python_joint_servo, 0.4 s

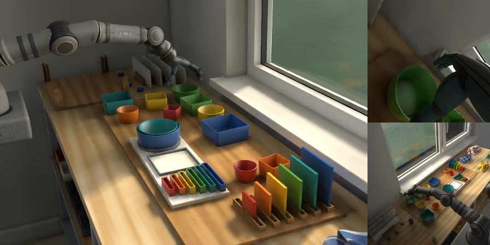R joints 8 73 33 35 -45 40 16, 735 23 81, 2 -5 -100, 100 0 2, 81, tips 13 -24 96, 17 102 96, 4 103 97. Torso joints 536. Base. Camera 124 -1565 651, 33 86 -39, 93 -37 -4
arm.servo_j([0.145, 1.272, 0.573, 0.612, -0.788, 0.706, 0.284])
arm.gripper.move(0.081)
arm.move_thumb(0.013, -0.024, 0.096)
arm.move_index(0.017, 0.102, 0.096)
arm.move_middle(0.004, 0.103, 0.097)
torso.move(0.536)
base.move(0.000, 0.000, 0.000)

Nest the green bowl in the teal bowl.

arm.servo_j([0.133, 1.318, 0.545, 0.593, -0.799, 0.664, 0.309])
arm.move_thumb(0.013, -0.024, 0.095)
arm.move_middle(0.004, 0.102, 0.097)
